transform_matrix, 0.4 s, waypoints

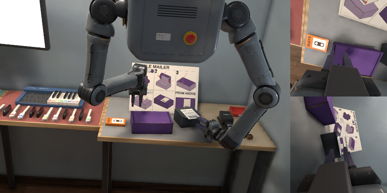R 268 -267 74, 90 42 -3, 3 1 100, 31. L 362 73 128, 17 0 -98, 1 -100 0, 30. Base. Camera -1094 212 835, 90 -11 -41, -9 -99 8
right matrix: -0.424 0.032 0.905 0.268 0.905 0.006 0.424 -0.267 0.008 0.999 -0.032 0.074; gripper: 0.031
left matrix: 0.985 0.008 0.173 0.362 0.007 -1.000 0.003 0.073 0.173 -0.002 -0.985 0.128; gripper: 0.030
base: 0.000 0.000 0.000

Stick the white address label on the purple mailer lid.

right matrix: -0.424 0.032 0.905 0.309 0.906 0.006 0.424 -0.260 0.008 0.999 -0.031 0.075
